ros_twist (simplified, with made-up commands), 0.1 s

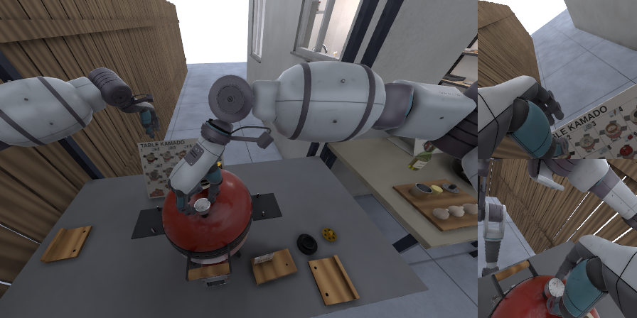R 389 152 387, 1 1 -100, -75 66 0, 18, tips 21 32 153, 23 84 154, 9 56 79. L 720 520 352, 0 0 -100, -93 -37 0, 34, tips 22 -31 153, 34 -85 154, 9 -85 154. Base. Head 12 41. Camera 187 16 730, 74 15 -66, 20 -98 0

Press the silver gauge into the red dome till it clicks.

right_twist: {linear: {x: -0.006, y: -0.003, z: -0.010}, angular: {x: 0.00, y: 0.00, z: 0.00}}
right_gripper: {position: 0.003}
right_thumb: {thumb_x: 0.000, thumb_y: 0.000, thumb_z: 0.000}
right_index: {index_x: 0.000, index_y: 0.000, index_z: 0.000}
right_middle: {middle_x: 0.000, middle_y: 0.000, middle_z: 0.000}
left_twist: {linear: {x: 0.000, y: 0.000, z: 0.000}, angular: {x: 0.00, y: 0.00, z: 0.00}}
left_gripper: {position: 0.033}
left_thumb: {thumb_x: 0.000, thumb_y: 0.000, thumb_z: 0.000}
left_index: {index_x: 0.000, index_y: 0.000, index_z: 0.000}
left_middle: {middle_x: 0.000, middle_y: 0.000, middle_z: 0.000}
cmd_vel: {linear: {x: 0.000, y: 0.000}, angular: {z: 0.00}}
head: {pan: 0.00, tilt: 0.00}
